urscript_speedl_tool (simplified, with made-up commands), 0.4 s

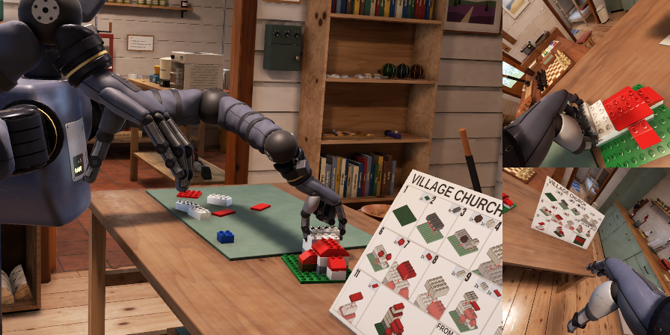R -134 187 851, 0 100 0, 100 0 -2, 96, tips 15 -12 123, 21 106 124, 4 106 125, -13 107 122, -28 104 102. L 181 436 1483, -1 100 -1, -97 -1 -24, 37, tips 13 -16 124, 16 -90 125, 6 -45 62, -10 -43 56, -22 -42 51. Base. Camera 1295, 1 19 98, 100 -5 0

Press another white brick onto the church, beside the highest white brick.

right: speedl(in_tool([0.000, 0.000, 0.000, 0.00, 0.00, 0.00]), a=5)
right: rq_move(0)
right: set_thumb([0.000, 0.000, 0.000])
right: set_index([0.000, 0.000, 0.000])
right: set_middle([0.000, 0.000, 0.000])
right: set_ring([0.000, 0.000, 0.000])
right: set_little([0.000, 0.000, 0.000])
left: speedl(in_tool([0.000, 0.000, 0.000, 0.00, 0.00, 0.00]), a=5)
left: rq_move(123)
left: set_thumb([0.004, 0.034, 0.000])
left: set_index([0.000, -0.020, 0.000])
left: set_middle([0.000, 0.003, 0.013])
left: set_ring([0.000, 0.007, 0.007])
left: set_little([-0.002, -0.001, 0.003])
set_base([0.000, 0.000, 0.000])
